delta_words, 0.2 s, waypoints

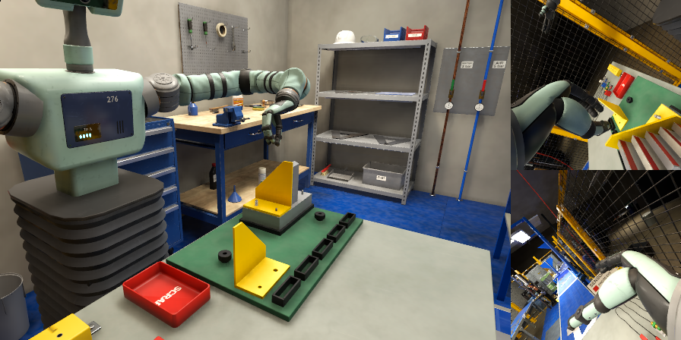R -286 -122 461, 100 8 2, 2 2 -100, 81, tips 13 -10 103, 18 89 104, 3 90 105. L 47 171 785, 2 91 -41, 60 32 73, 17, tips 12 -25 105, 17 -54 106, 3 -55 105. Base. Camera 401, 0 30 95, 100 0 0

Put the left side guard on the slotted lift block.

R away 1 tipaway 0 L right 0 tipaway 0t500500500i500500500m500501500 B500500500
